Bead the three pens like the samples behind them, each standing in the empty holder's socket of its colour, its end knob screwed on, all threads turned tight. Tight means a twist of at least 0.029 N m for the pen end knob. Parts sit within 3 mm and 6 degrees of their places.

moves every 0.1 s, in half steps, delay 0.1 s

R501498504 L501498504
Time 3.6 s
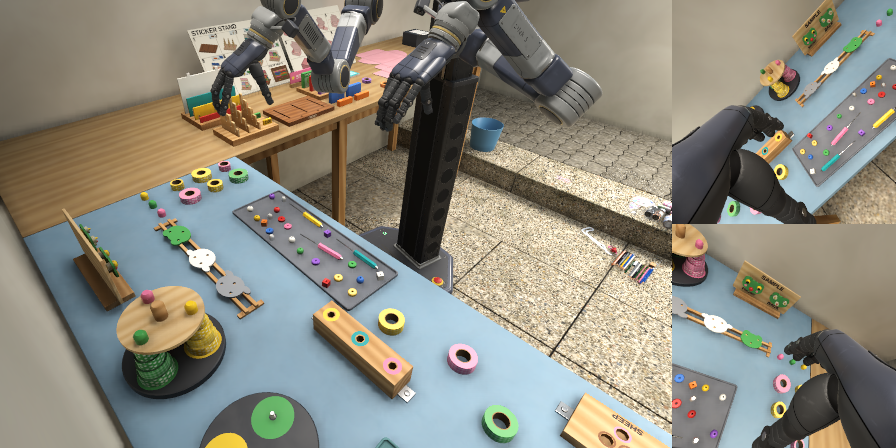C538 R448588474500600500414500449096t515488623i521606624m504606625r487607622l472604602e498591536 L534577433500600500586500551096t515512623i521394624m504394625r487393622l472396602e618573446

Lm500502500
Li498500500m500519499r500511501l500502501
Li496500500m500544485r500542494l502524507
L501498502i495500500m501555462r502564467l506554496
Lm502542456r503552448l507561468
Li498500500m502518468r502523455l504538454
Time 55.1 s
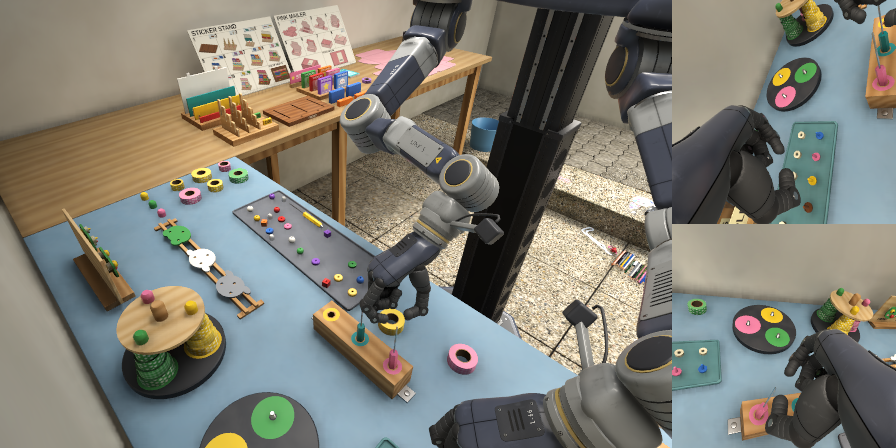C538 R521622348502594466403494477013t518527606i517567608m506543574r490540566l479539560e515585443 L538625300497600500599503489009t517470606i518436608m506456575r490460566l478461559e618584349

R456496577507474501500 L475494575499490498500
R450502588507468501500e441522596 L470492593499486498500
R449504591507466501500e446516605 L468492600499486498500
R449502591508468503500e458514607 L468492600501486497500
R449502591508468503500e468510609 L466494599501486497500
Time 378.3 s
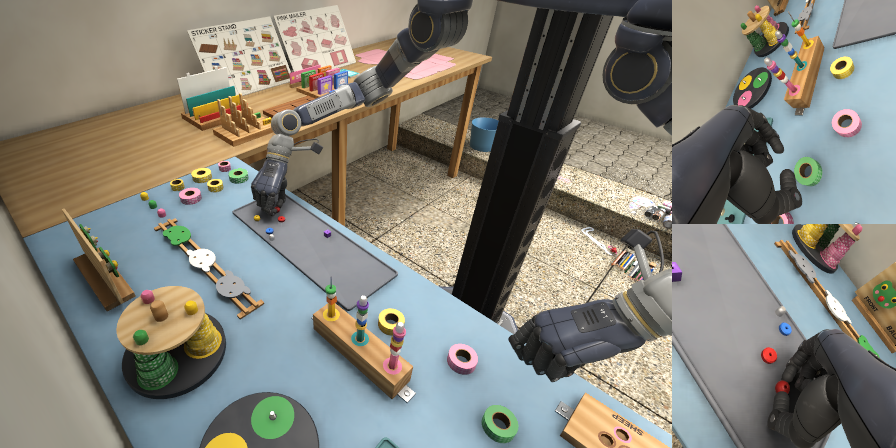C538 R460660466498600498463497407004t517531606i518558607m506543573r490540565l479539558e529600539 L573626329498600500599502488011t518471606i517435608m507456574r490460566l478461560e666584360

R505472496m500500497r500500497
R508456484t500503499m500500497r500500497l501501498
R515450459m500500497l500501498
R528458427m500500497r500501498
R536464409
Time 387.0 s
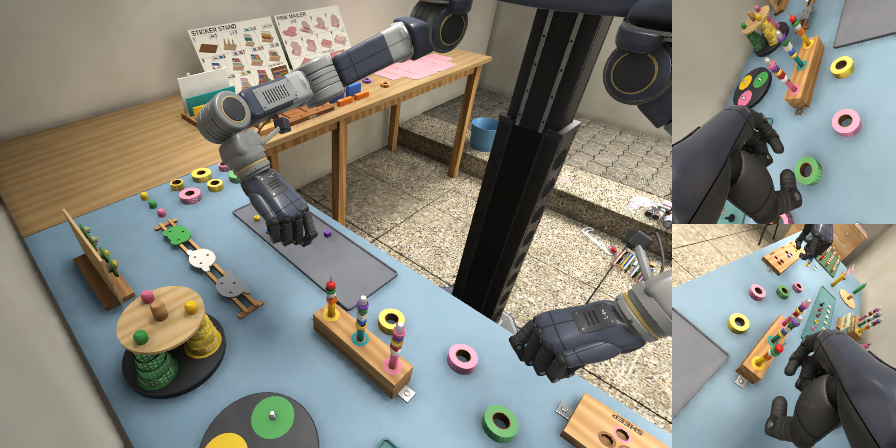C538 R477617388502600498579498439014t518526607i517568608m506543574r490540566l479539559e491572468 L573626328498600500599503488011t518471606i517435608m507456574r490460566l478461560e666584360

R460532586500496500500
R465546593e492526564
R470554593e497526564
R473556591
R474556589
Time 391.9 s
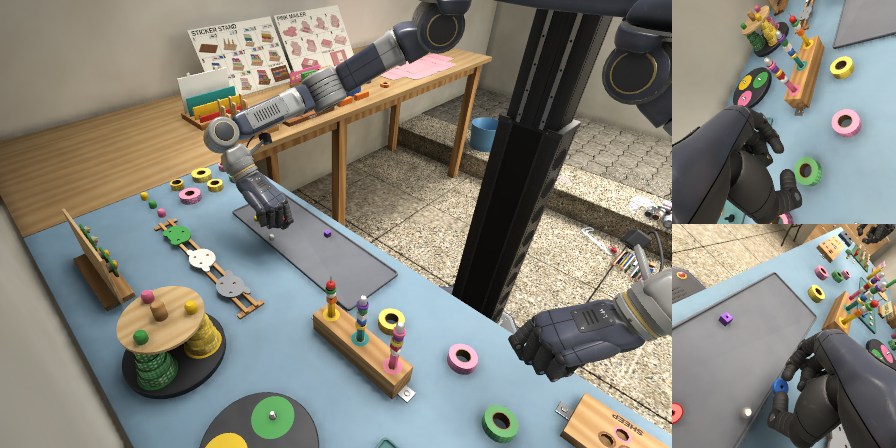C538 R467642427502600499580498440006t518531607i519560609m507544566r490541559l479540554e493587495 L573626329498600500599502488011t518471606i517435608m507456574r490460566l478461560e666584360

R543450417e491486454
R543450417e492482449
R543450417e494478444
R545456416e498478438
R546460413e500476433
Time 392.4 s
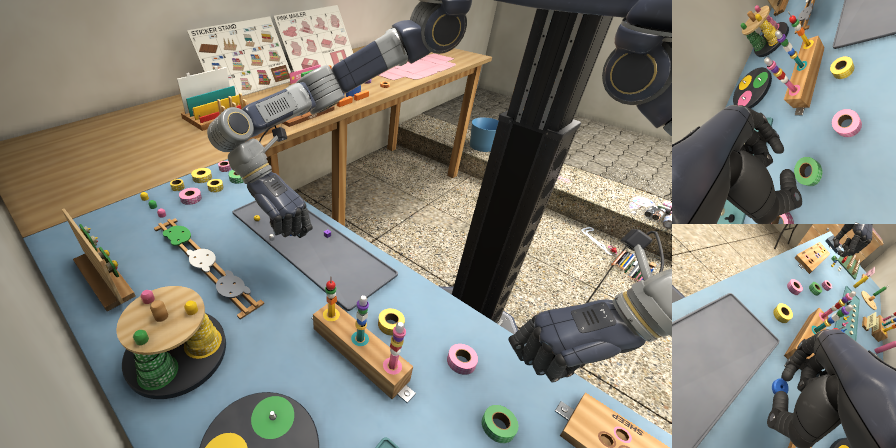C538 R479629403502600499580498440006t518531607i519560609m507544566r491541559l479540554e491582481 L573626329498600500599502488011t518471606i517435608m507456574r490460566l478461560e666584360

R547468411e506476426
R549474410e513476423
R547480411e521474420
R544486414e527474419
R537492433e526478433
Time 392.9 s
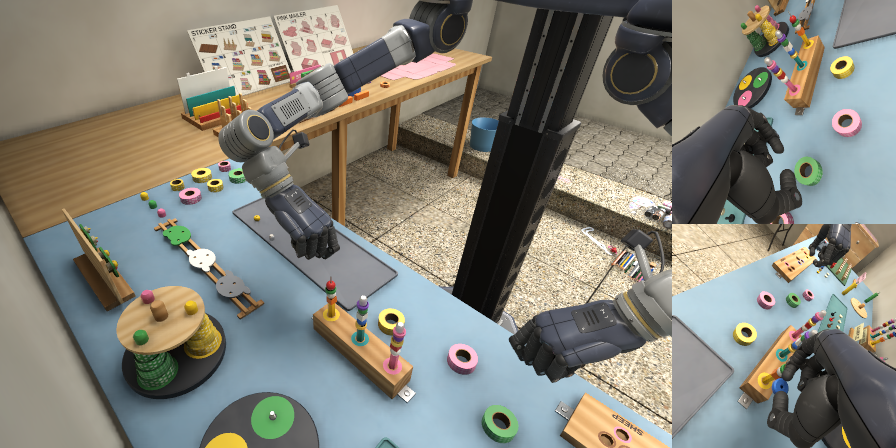C538 R492622377502600499580498440006t518531607i519560609m507544566r491541559l479540554e496574459 L573626329498600500599502488011t518471606i517435608m507456574r490460566l478461560e666584360

R524496455e522484454
R511498480
hold
hold
R502500504
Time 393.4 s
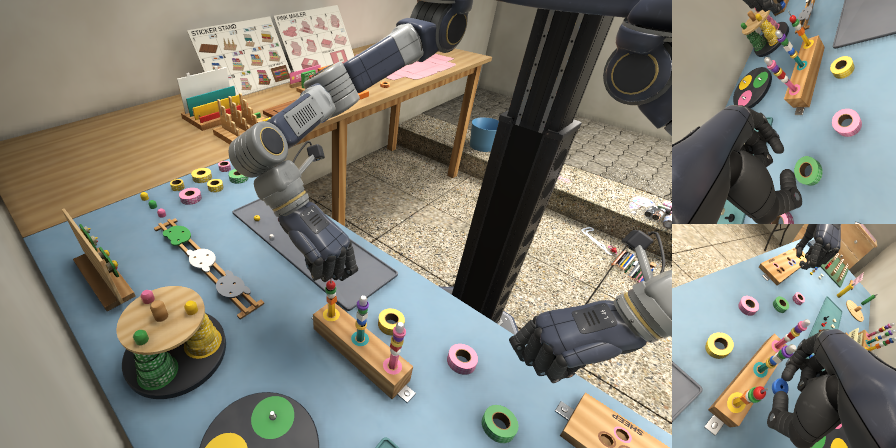C538 R496621368502600499580498440006t518531607i519560609m507544566r491541559l479540554e498572454 L573626329498600500599502488011t518471606i517435608m507456574r490460566l478461560e666584360

R502500504
R504504509
R505508513497500499500
R505510511
R503508507
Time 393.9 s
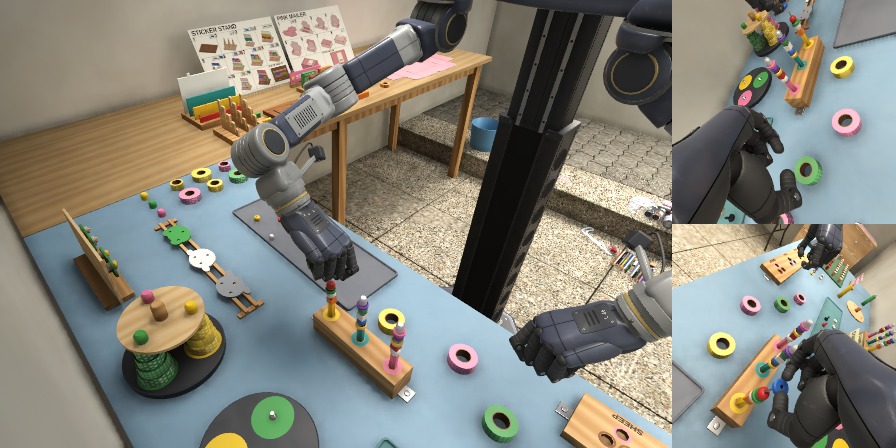C538 R497622369502600498580497440006t518531607i519560609m507544566r491541559l479540554e498575456 L573626328498600500599503488011t518471606i517435608m507456574r490460566l478461560e666584360

R500508504
R499506503
R501506502
R502506504
R502508504
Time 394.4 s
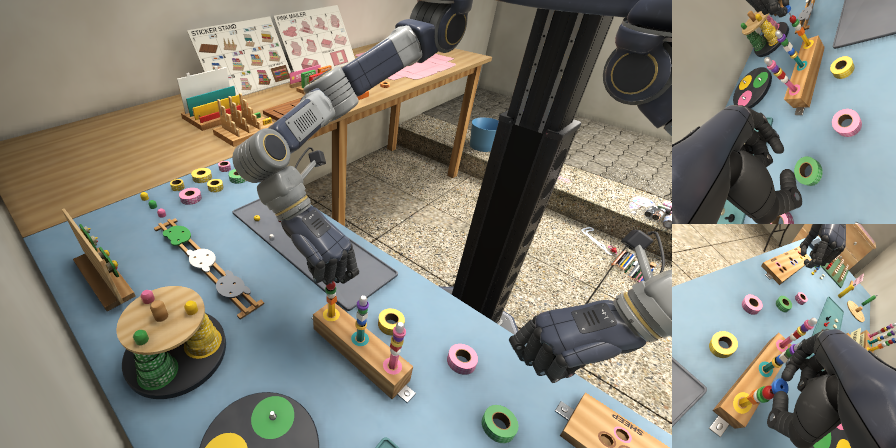C538 R497625369502600498580497440006t518531607i519560609m507544566r491541559l479540554e498576456 L573626328498600500599503488011t518471606i517435608m507456574r490460566l478461560e666584360

R502510504
R502512504
R502512504
hold
hold
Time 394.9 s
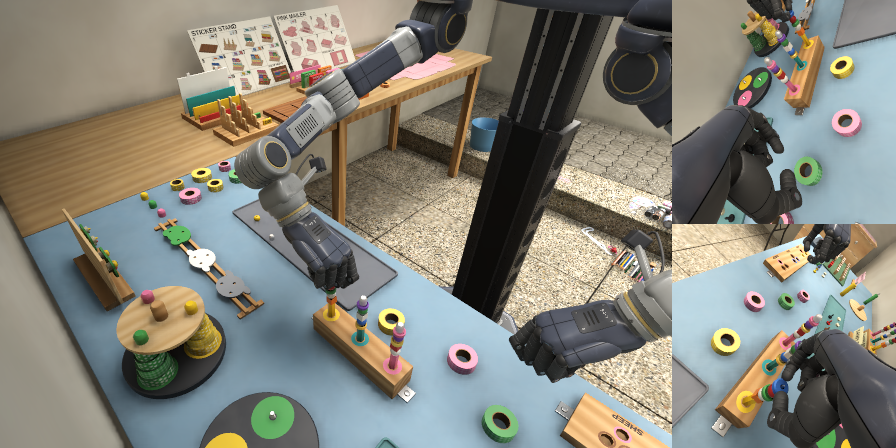C538 R497628370502600498580497440006t518531607i519560609m507544566r491541559l479540554e499577456 L573626328498600500599503488011t518471606i517435608m507456574r490460566l478461560e666584360

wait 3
R502500504
hold
R500500504
hold
hold
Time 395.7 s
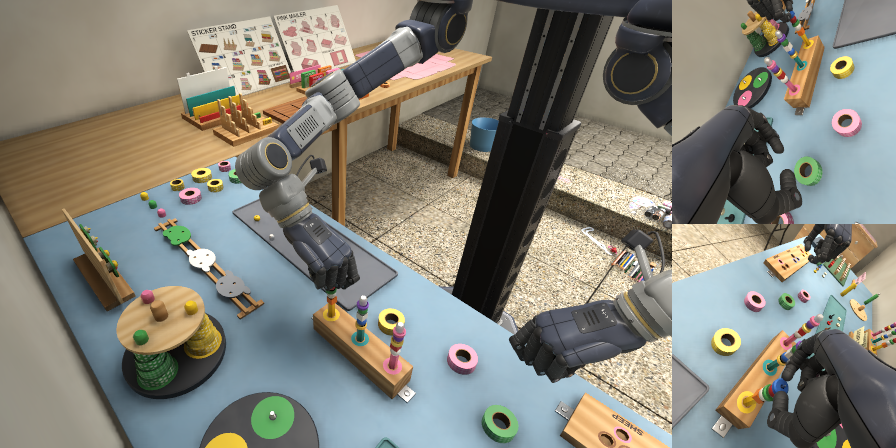C538 R497628370502600498580497440006t518531607i519560609m507544566r491541559l479540554e499577456 L573626329498600500599503488011t518471606i517435608m507456574r490460566l478461560e666584360

Rt499501499i500496498
Rt500500499i500499499
Rt500499500i500501500
Rt500498500i500502500
R502498504t500496500i500504500
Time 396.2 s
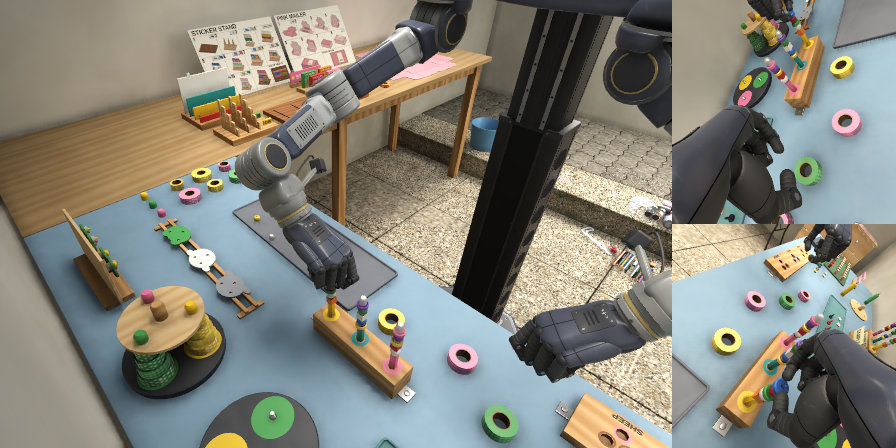C538 R497628370502600498580497440007t518530607i518561609m507544566r491541559l479540554e499577456 L573626328498600500599503488011t518471606i517435608m507456574r490460566l478461560e666584360

Rt500495501i500505500
Rt500498500i500505500m500500504r500500502l500500502
Ri499503500m500500505r500498503
Ri499501499m500500506r500498503
Rm500500504r500499503l500500502
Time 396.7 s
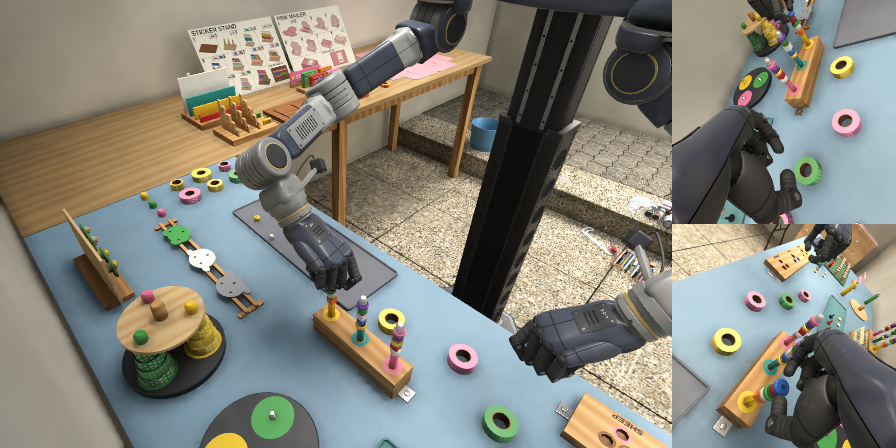C538 R497628370502600498580497440013t518527607i518567608m507544571r491539562l478540555e499577456 L573626329498600500599503488011t518471606i517435608m507456574r490460566l478461560e666584360

R502496504
R502484504m500500502r500500502l500500502
R499468503r500500502l500500502
R496454506r499501502l501499502
R494448516
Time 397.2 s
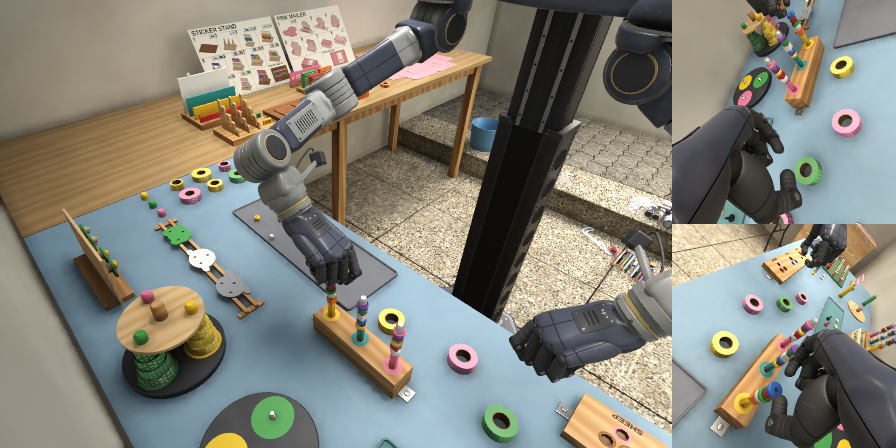C538 R497622370502600497580497440013t518527607i517566608m507544574r490540565l478540558e498575456 L573626328498600500599503488011t518471606i517435608m507456574r490460566l478461560e666584360

R480464541500504500500l500499501e476492536
R466486569500506500500e472508562
R455498588500506500500e475518575
R449500595502508499500e481518578
R448500598502508499500e485516578
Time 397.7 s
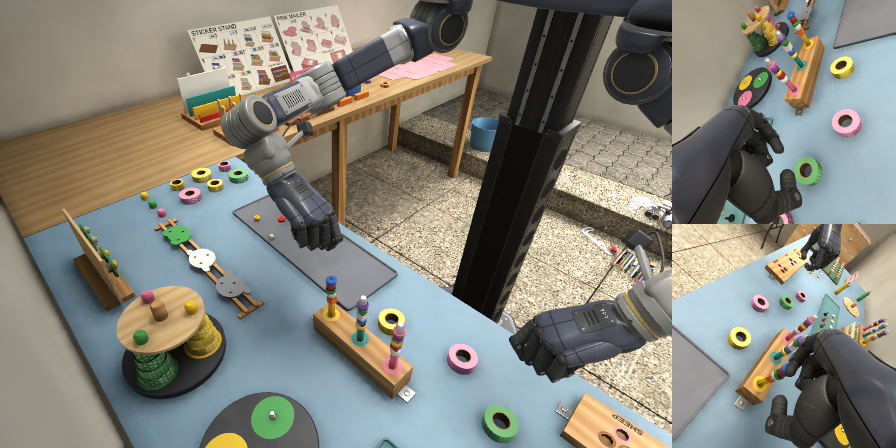C538 R487617388502600498577497436013t518527607i517567608m507544574r490540566l478539559e491577474 L573626329498600500599503488011t518471606i517435608m507456574r490460566l478461560e666584360

R450498597500506500500e491514576
R450498597500506500500e495512571
R448500598502508499500e498508568
R448502598502508499500e501504565
R449508595502508499500e505504559
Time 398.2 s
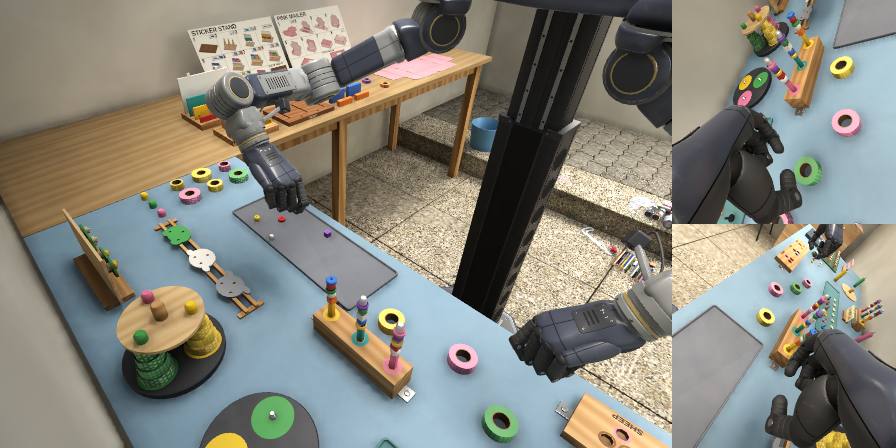C538 R472617415502600498572497431013t518527607i517567608m507544574r490540566l478539559e490581495 L573626329498600500599503488011t518471606i517435608m507456574r490460566l478461560e666584360

R452524592500506500500e509508553
R456542586500506500500
R463564567
R473586550502502499500
R486598530
